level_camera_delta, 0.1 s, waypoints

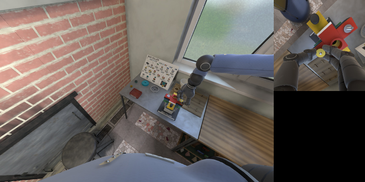R 369 658 439, 0 100 0, -19 0 98, 16, tips 0 -19 175, 15 18 177, -15 21 178. Base. Head 2 50. Camera 1668, 0 77 64, 100 1 0

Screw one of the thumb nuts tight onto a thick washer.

R501499500500510500485t500537478i500474487m500466484 B500500500 E501500
